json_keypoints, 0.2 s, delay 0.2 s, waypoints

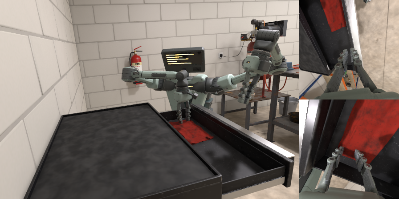R 406 99 874, -3 2 -100, 87 -50 -3, 41. L 549 401 1055, 24 -24 -94, -66 66 -34, 9. Camera 1367 451 1291, -83 -49 -28, -49 87 -7
{"right": {"points": [409.7, 96.6, 994.0, 380.0, 113.8, 875.0, 433.0, 83.3, 873.1]}, "left": {"points": [520.2, 430.2, 1167.3, 539.6, 410.5, 1049.6, 559.0, 391.1, 1059.7]}}

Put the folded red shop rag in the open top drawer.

{"right": {"points": [410.6, 96.6, 992.1, 378.5, 115.1, 873.4, 434.7, 82.0, 871.0]}, "left": {"points": [519.9, 429.2, 1167.1, 539.2, 410.3, 1049.3, 558.9, 390.6, 1059.4]}}
